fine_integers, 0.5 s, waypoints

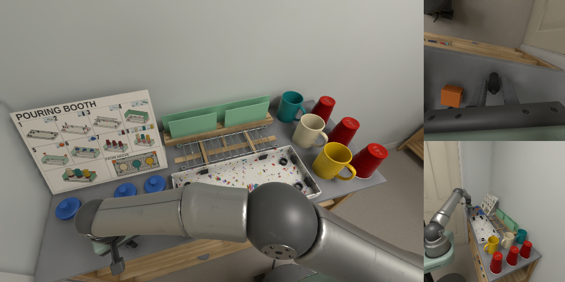R 358 590 34, 0 0 -100, -26 97 0, 25. Base. Camera 162 392 682, 60 -16 -78, -28 -96 -1
35848,58987,3373,4120,-31133,-32,2503,0,0,0

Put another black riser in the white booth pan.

35930,58547,5373,4120,-31135,-41,1600,-59,-2,0
